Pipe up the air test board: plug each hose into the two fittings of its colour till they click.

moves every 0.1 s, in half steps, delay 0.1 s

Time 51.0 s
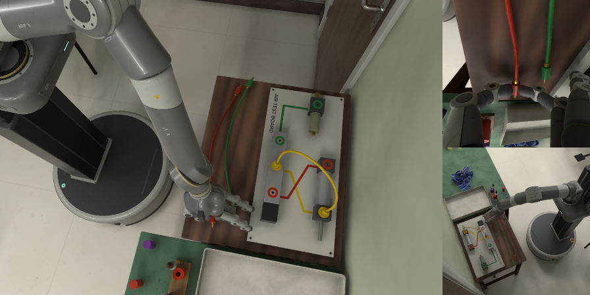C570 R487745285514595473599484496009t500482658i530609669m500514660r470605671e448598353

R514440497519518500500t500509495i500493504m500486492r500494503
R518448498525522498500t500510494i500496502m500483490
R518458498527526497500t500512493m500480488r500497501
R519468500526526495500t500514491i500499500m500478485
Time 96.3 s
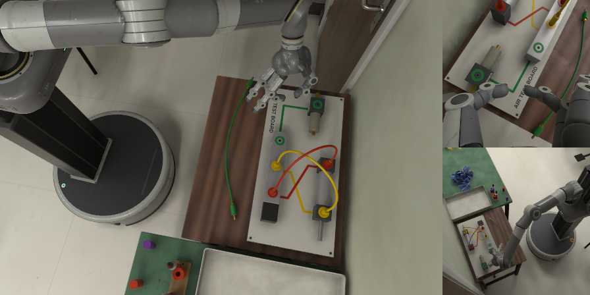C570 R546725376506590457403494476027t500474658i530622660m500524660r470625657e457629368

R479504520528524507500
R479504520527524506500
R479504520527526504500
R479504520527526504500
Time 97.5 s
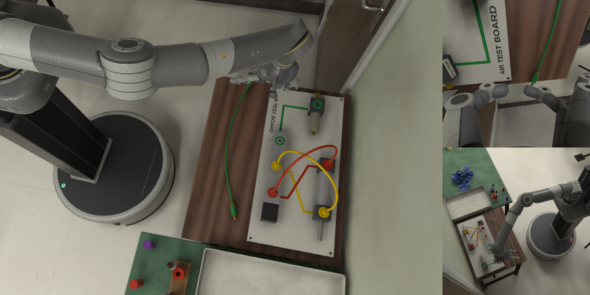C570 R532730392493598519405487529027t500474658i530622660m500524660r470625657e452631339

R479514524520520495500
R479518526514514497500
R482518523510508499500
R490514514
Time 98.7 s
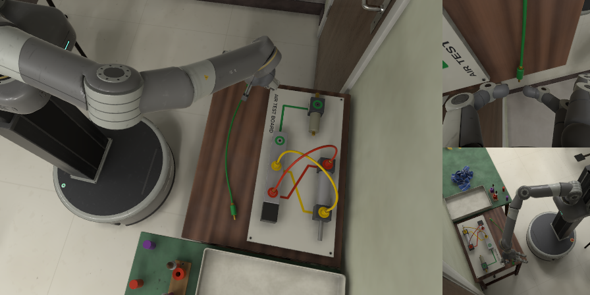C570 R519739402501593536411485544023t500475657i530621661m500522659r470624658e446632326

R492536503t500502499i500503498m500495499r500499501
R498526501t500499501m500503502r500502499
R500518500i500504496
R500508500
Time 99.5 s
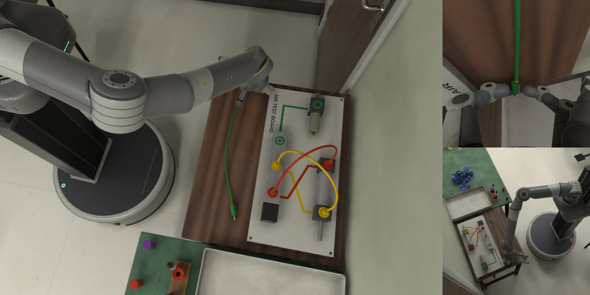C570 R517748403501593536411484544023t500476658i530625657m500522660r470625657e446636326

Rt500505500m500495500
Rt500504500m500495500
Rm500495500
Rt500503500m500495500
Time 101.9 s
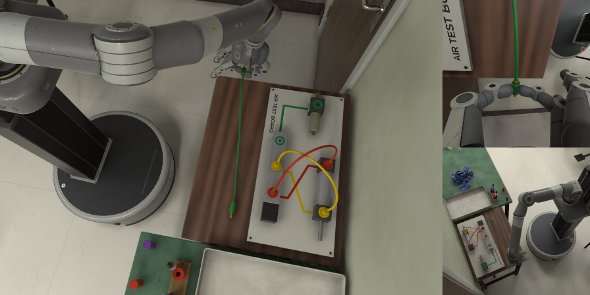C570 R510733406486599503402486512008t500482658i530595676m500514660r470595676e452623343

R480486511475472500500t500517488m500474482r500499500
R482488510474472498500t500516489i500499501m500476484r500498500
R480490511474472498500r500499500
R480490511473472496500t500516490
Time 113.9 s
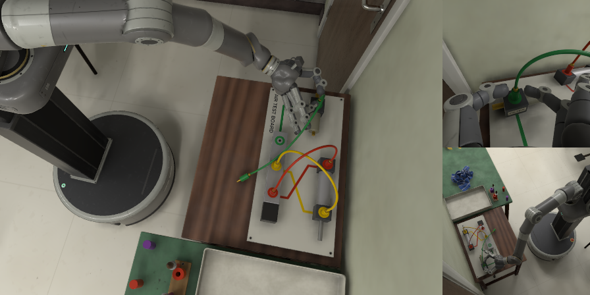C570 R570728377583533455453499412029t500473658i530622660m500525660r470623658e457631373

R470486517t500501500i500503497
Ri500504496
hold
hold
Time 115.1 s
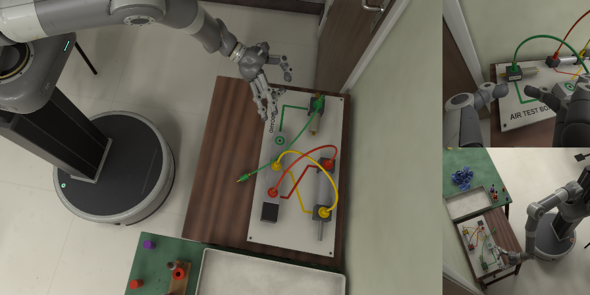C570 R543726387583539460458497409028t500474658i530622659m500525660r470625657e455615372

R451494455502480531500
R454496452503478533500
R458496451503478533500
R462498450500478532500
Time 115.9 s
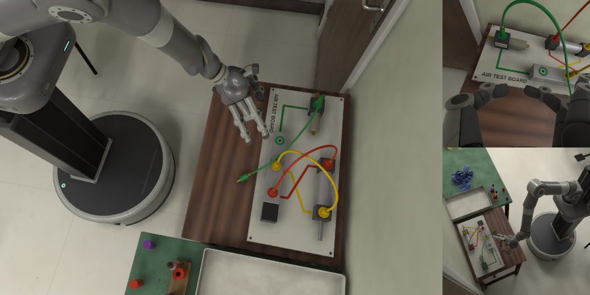C570 R523725368566573485493486401027t500474658i530622659m500525660r470625657e441587349

R471504451494478532500
R471504453491478530500
R474502456492482526500
R477502463493484522500
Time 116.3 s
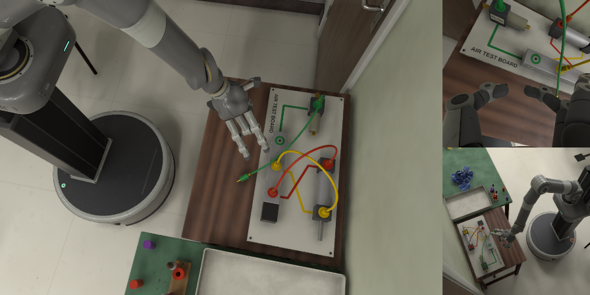C570 R515727357549587491513482402027t500474658i530622659m500525660r470625657e437579354

R477506463491486522500
R481504462489484523500
R479502463487484523500
R474506456485482524500
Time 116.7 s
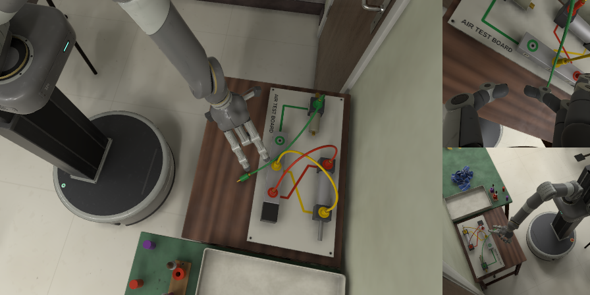C570 R510728348536593491528480406027t500474658i530622659m500525660r470625657e438578371

R471508453483482525500
R471510453482484523500e514534554
R471514457486486520500e514532540
R471520465490488514500
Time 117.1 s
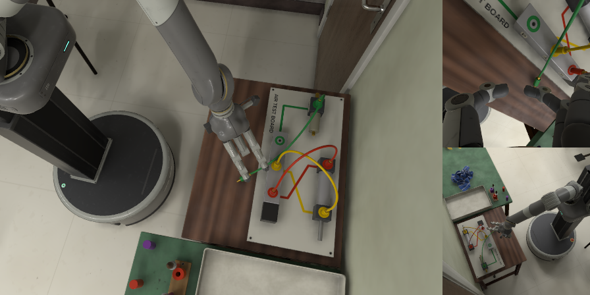C570 R504729338521596484544476414027t500474658i530622659m500525660r470625657e441584384

R474522473492494507500
R482516483495498504500
hold
hold
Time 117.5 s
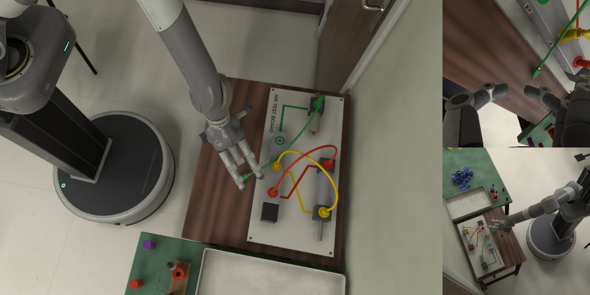C570 R499733332515597479551474418027t500474658i530622659m500525660r470625657e443587386

R517508482499512496500t500502500i500503497m500498500
R533516459496524495500t500503499i500502498m500495498r500499501
R538522451496526495500t500502500i500503497m500498500r500499500
R540522455496526495500t500503498i500502498m500494497r500498501
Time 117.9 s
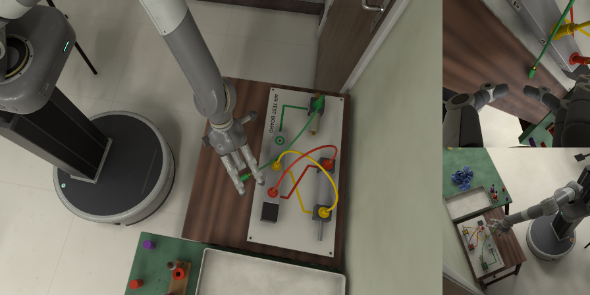C570 R502734328515596476543472414024t500475658i530621660m500523660r470625657e445592387

R533524459496524495500t500499500i500504497m500501501r500501499
R525532468496518495500t500500501i500505496r500503497
R516536480499510496500t500499501i500504496r500503497
R508534491499504498500i500501499r500505496
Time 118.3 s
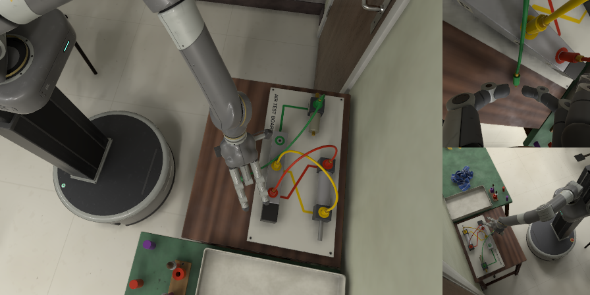C570 R509740319513595472526469409022t500476657i530624658m500521659r470621661e451605388

R501524497i500501499r500503497
R500516500499500498500i500503497
R498508501i500503497r500505496
Rr500503497
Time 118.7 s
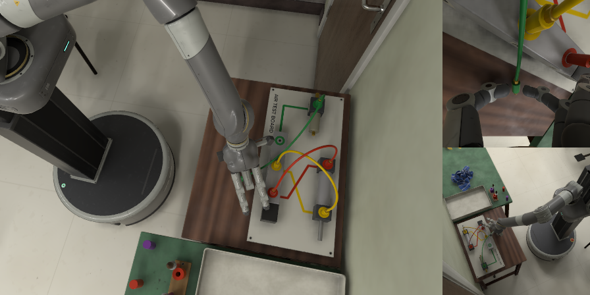C570 R511746318513595471524469408023t500476658i530623659m500522660r470620661e453610387

hold
R500500500r500505496
Rr500505496
R499502498
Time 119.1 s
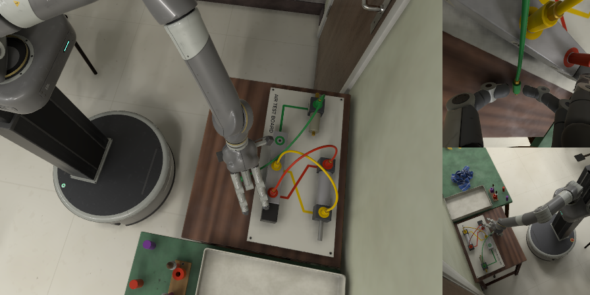C570 R510747318513595471524469408023t500476658i530622659m500522660r470619662e453610386

R499504496r500503497
hold
hold
hold
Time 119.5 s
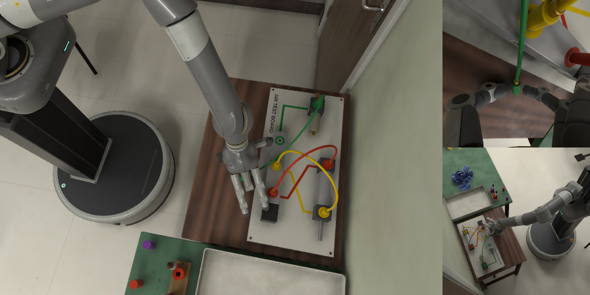C570 R510747317513595471524469408023t500476658i530622659m500522660r470624658e453610386

R500500500t500505500i500502498m500495500
R500502500
Rm500495500
Rt500504500i500503497m500495500
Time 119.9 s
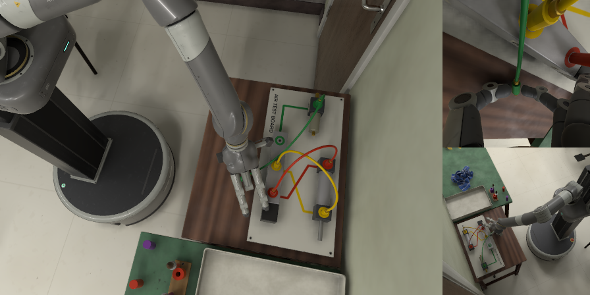C570 R510747317513595471524468408015t500479658i530622660m500518660r470624657e453611386

Rm500495500
Rt500503500m500495500
Rt500502498i500502498m500495497r500499501
Ri500501499r500497503
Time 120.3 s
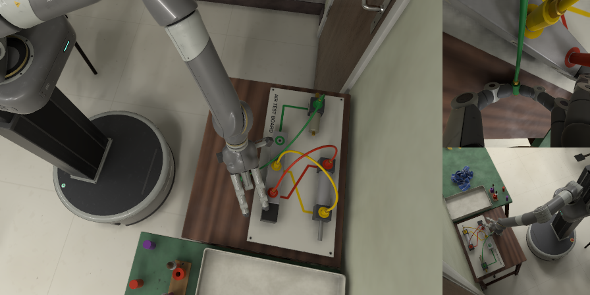C570 R510747317514595471524468408010t500481659i530622660m500515661r470624657e453611386

Rt500503498i500500499m500494497r500495504
Ri500499500
R500498500
R500492500r500498502
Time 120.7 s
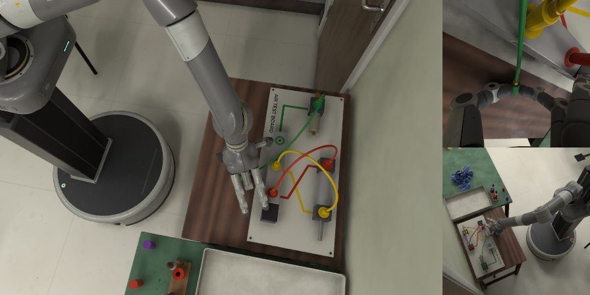C570 R510747317514595471524468408009t500481658i530620661m500514660r470619661e453611386

R498482501
R496466501501502497500
R492450503502502493500
R485436505502504489500t500504498i500504497m500494497
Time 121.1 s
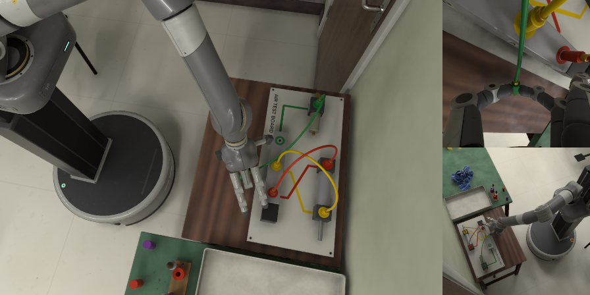C570 R510742317515595471523468408009t500481658i530616664m500514660r470618663e452607386

R478428510504508482500t500505498m500493496
R475434513506510475500
R475444513506510473500t500506497i500501499m500491495r500499500
R479462507505510477500
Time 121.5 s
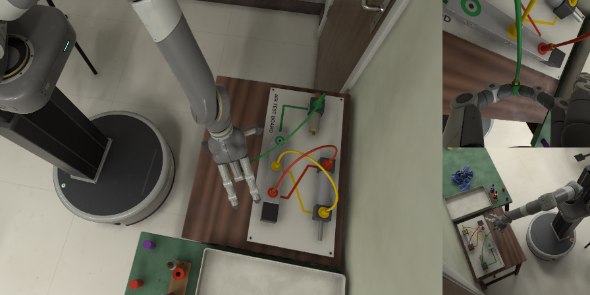C570 R505727320528592473512468406009t500482658i530619662m500514660r470618663e443587380

R489476506504508482500t500507497i500499501m500489495r500497502
R494484506506504485500i500498502m500489494r500496503
R494484506506504485500t500508496m500488493r500495503
R495484504504506482500i500499501m500487493r500496503
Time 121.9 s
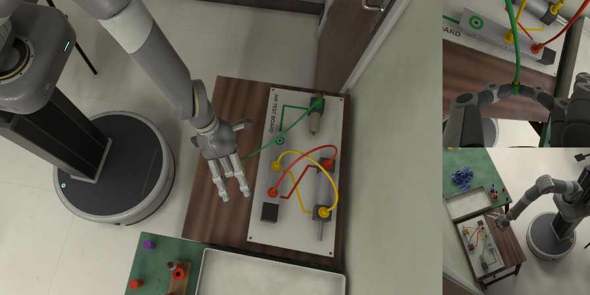C570 R503722321539588473503470405009t500482658i530618663m500514660r470614665e434574359

R498486505505506477500t500509495i500499500m500486492
R500490506506506473500e467506408
R498492507506508468500i500499501m500484491r500498501e475514422
R498494507505510466500
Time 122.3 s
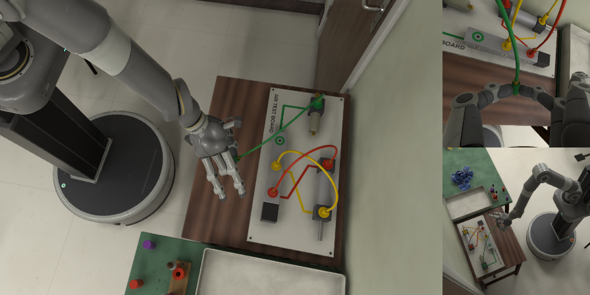C570 R503719322553580473493473404009t500482658i530613667m500514660r470611668e426573339

R498496505505510466500t500511494i500503498m500483490r500497502
R498500505505510465500
R499500504503510465500m500482489r500498502
R500502506501512466500
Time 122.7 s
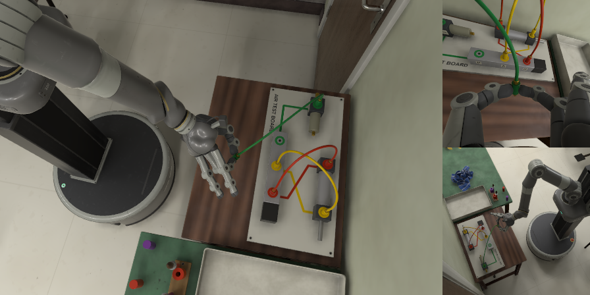C570 R503717324570566471479480404009t500482658i530615665m500514660r470608669e423579325

R500504506499512466500t500512493i500499501m500480488r500498501
R503504508499514466500t500513492r500499500
R508504510499516466500i500498501m500479487
R516504516497516467500t500514492m500478486r500497501
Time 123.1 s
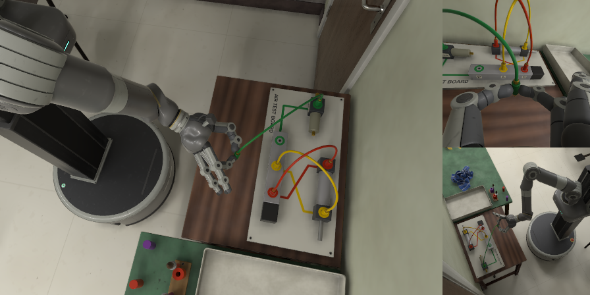C570 R504716325581547463465487407009t500482658i530613666m500514660r470606671e427592316

R532506527496518470500
R548506543498520475500t500515491i500502498m500477485r500497502
R565506554501520485500
R576504561506518494500t500516490i500504497m500476484r500498502
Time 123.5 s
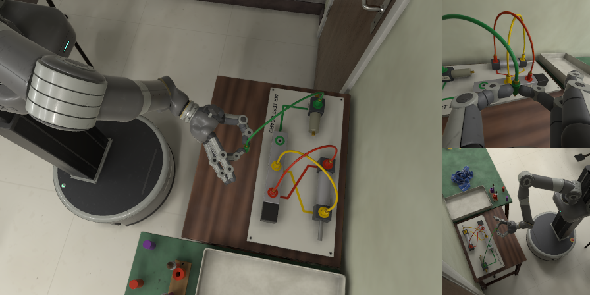C570 R512716332582530452451495413009t500482658i530607671m500514660r470603672e435610315

R579504558509514501500
R576504550508510506500i500504497m500474483r500497501e529520543
R567504536508508506500
R556506523508506504500t500517489m500473482
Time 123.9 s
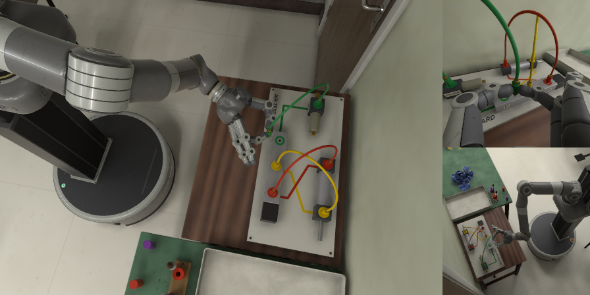C570 R529717344576533445442500419009t500482658i530606672m500514661r470600674e444618326

R541508509t500518489i500504497m500473481r500498501
R527510499503500501500t500518488m500472480r500497501
R513506495
Rt500519488i500504497m500471479r500497501
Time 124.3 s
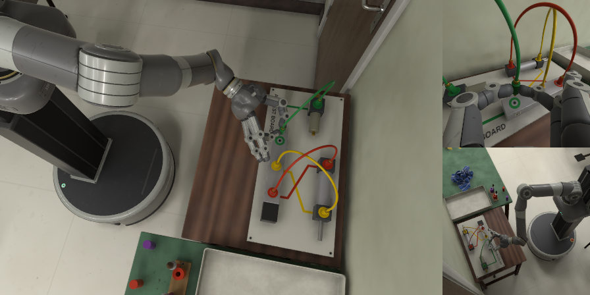C570 R538719345575536444440501420008t500482659i530604673m500514661r470597675e447621330

hold
R500500500
hold
R500502500
R498516501496498499500
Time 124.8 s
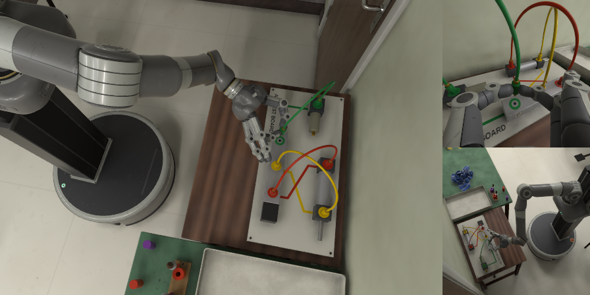C570 R538719345575536444440501420008t500482659i530603674m500514661r470596675e447621330

R498532501493498498500
R500536500
R500530500497500499500
R498524501i500505497r500499501
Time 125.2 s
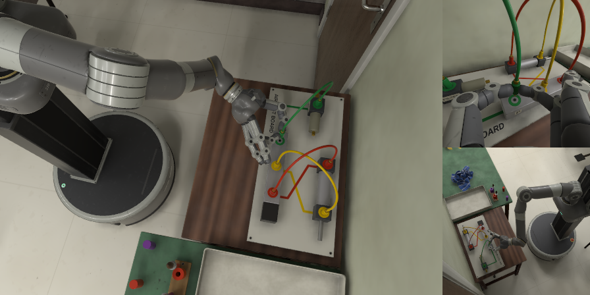C570 R538726345575534444441499420008t500482659i530603674m500514661r470596675e448626332

R500518500
R502512499
R500508500
R499506498
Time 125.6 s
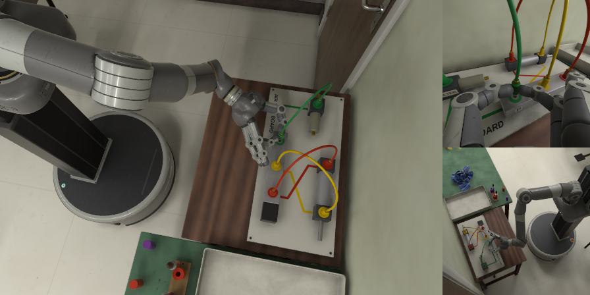C570 R538729345576533444441499420008t500482659i530607671m500514661r470595676e449630333

R501506497
R502506499
R500506500
hold
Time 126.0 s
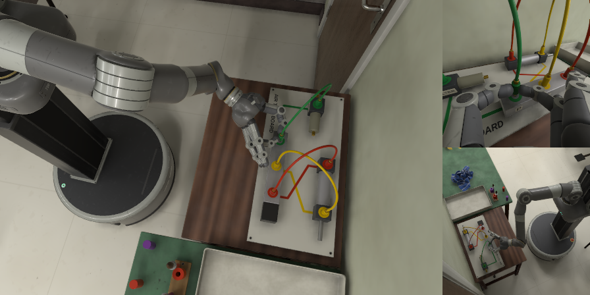C570 R538731345576534444441499419008t500482659i530607671m500514661r470595676e449631333

hold
hold
R500502500e498508494
R500506500
R500508500
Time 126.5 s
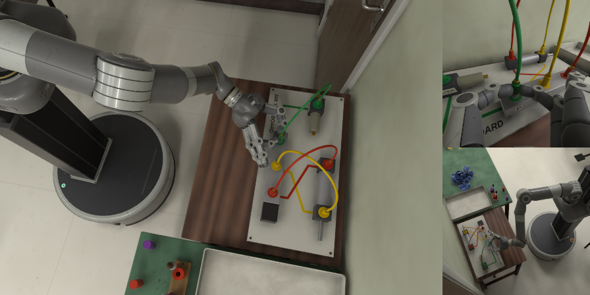C570 R538731345576533444441499419008t500482659i530607671m500514661r470595676e449632333

R498510501
R498512501
R498514501
hold
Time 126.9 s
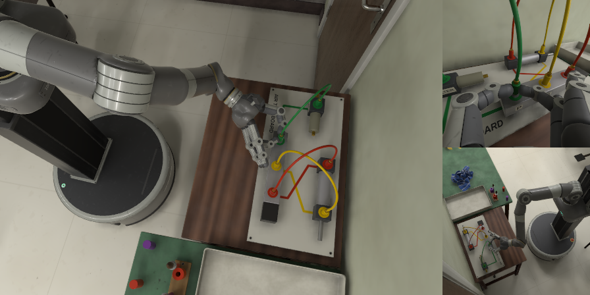C570 R538732345576533444441499420008t500482659i530607671m500514661r470595676e449633333

hold
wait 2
R498504501t500515491m500477485
R498500501t500505497m500491496
Rt500499500m500501500
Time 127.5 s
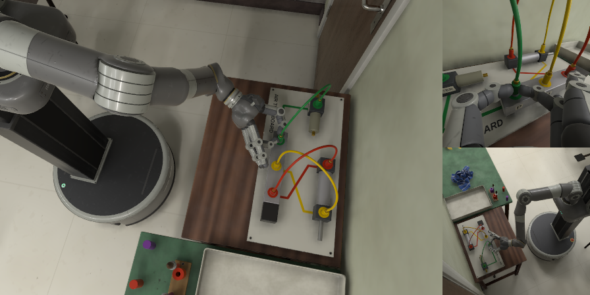C570 R538733345576533444441499420008t500482659i530607671m500514661r470595676e449633333

R500498500t500498500m500502500
R503488497t500496500m500504500
R507476496t500495500m500504500
R510476492i500508494m500504500r500514492
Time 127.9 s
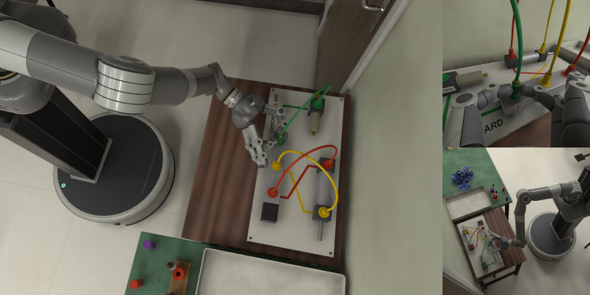C570 R538732345576534444441499419012t500480659i530607671m500516661r470595676e449632332

R512482492t500499499i500507495m500502499r500517491
R509492495i500513490r500517490
Rr500514490
R500500500t500501500i500507494r500513490
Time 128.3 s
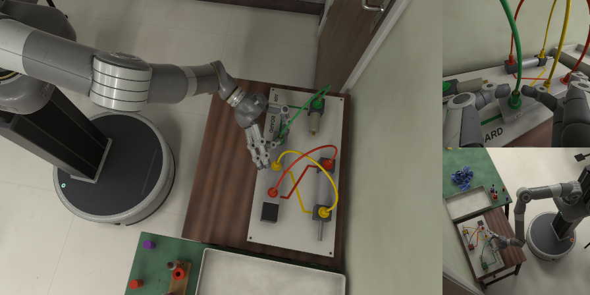C570 R540728343576534444441499420018t500477658i530613667m500519660r470610668e449629332

Ri500505496
Rt500504500i500506494m500496500r500507495
R499500498t500505500m500495500
R497500499m500495500
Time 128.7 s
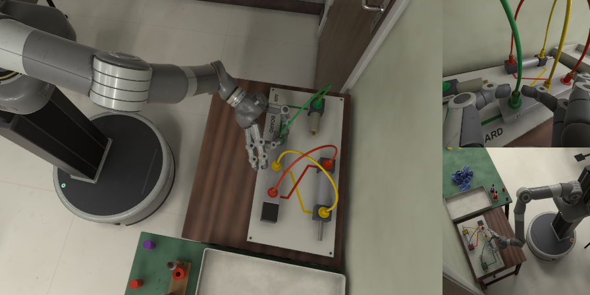C570 R540728343576534444441499420017t500479658i530619662m500519660r470623658e449629332

Rt500504500m500495500
Rt500499500m500499500
Rt500504497i500503497m500492495r500498502
R502502499t500508494i500499500m500484490r500494505
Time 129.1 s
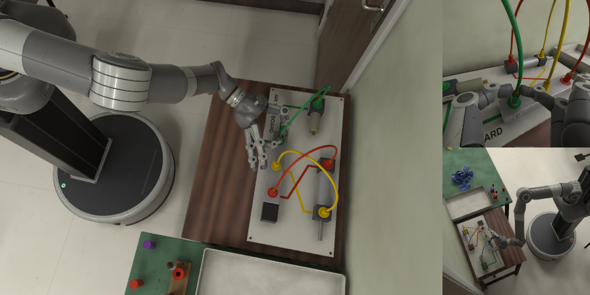C570 R540728343576534444441499419009t500482658i530619662m500515661r470625657e449629332

R502506499t500512492i500496503m500480487r500492507
R500508500t500512493i500495504r500492506
R498514501t500514493i500496503m500478487r500492506
R498518501t500515492m500476485r500492506
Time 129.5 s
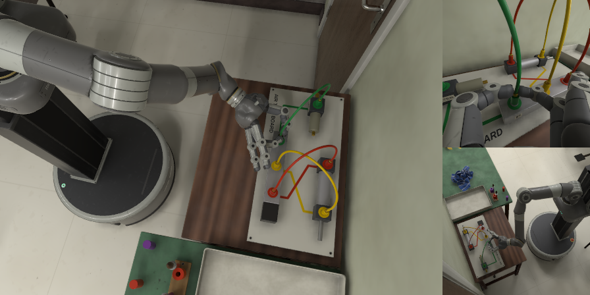C570 R540728343576533444441499419004t500484656i530612668m500511658r470618663e449629332

R497522499t500516491i500498501m500475484r500492505
R496528499i500498501r500492505
R496532499i500497502r500493505
R494536500i500495503r500492504
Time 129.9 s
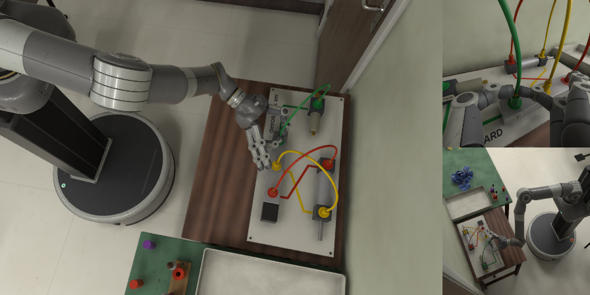C570 R540729343576533444441499419003t500484656i530609670m500511658r470607670e449630332

Rt500516491m500474483r500495503
Ri500498501r500499500
R492530501i500498501r500498501
hold
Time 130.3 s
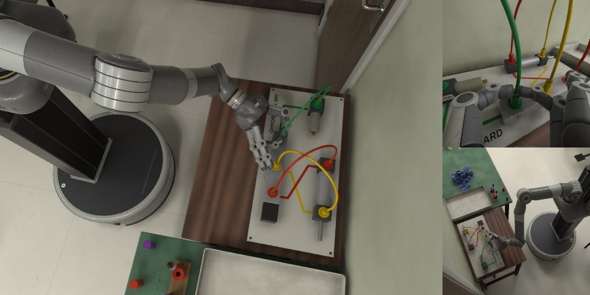C570 R541730343576533444441499419003t500484656i530604672m500511658r470601674e449631332

Ri500497501
hold
R492526501i500497501r500498500
R494516500i500495502
R498504501i500495502r500498501
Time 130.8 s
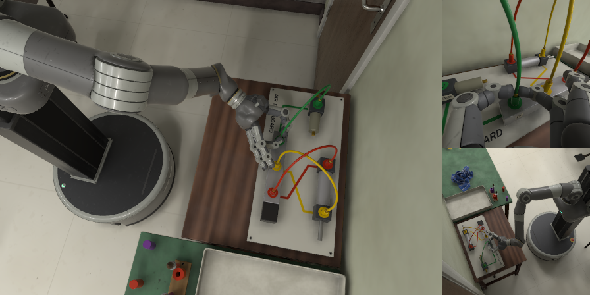C570 R541730343576533444441499419003t500484656i530600674m500511658r470598675e449631332

R498498501i500495502r500497501
R500496500
R500502500
R500508500
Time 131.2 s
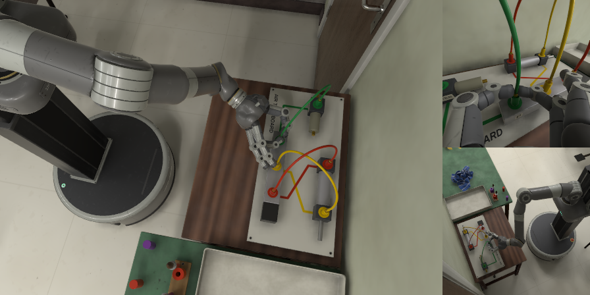C570 R541730343575534444441499420003t500485656i530595676m500511658r470594676e449630332

R498510501
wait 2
R498506501t500514494i500503499m500478487r500502499
R498502501t500501502i500514493m500496500r500510495
R498500501t500483508i500519489m500520509r500522487
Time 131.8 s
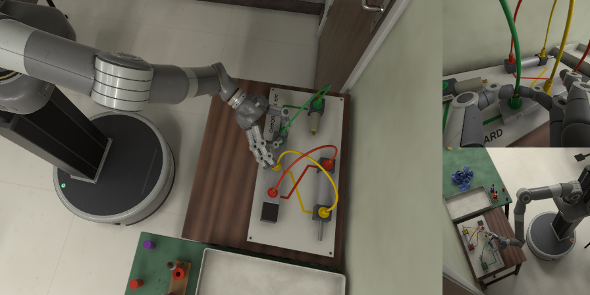C570 R541730343576533444441499420003t500485656i530595676m500511658r470595676e449630333

R496500501t500477509i500521487m500529510r500522487
R486498509t500474507i500518487m500532508r500516489
R473492520t500484503i500512491m500516503r500511491
R462484530t500493501m500505500e499494496
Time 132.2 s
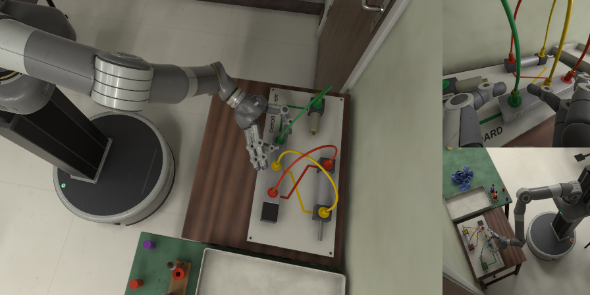C570 R539729344576534444441499419047t500465665i530620662m500536669r470618663e449630332

R453480535501500502500m500499500
R446476540507500508500
R443468543512500517500
R444456540517502524500t500499500
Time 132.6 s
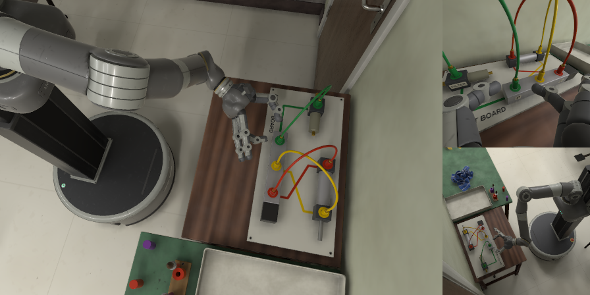C570 R529725351575537445441499419060t500458667i530624657m500541669r470624657e448625331

R451450536520502527500e469424477
R460448531520500527500e464428474
R466448524517500526500e462430475
R477454518516500522500e468446479
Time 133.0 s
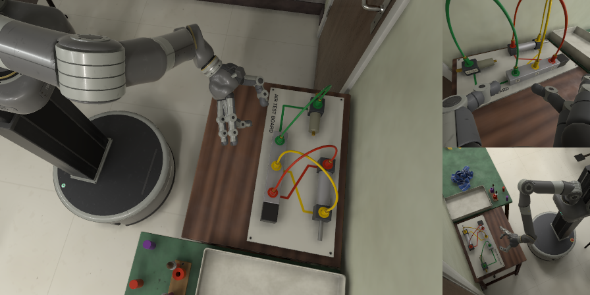C570 R518715359566557451441499419060t500457667i530625657m500540669r470624657e442609327

R486468513512502517500e475464483
R494484506508502510500
hold
hold
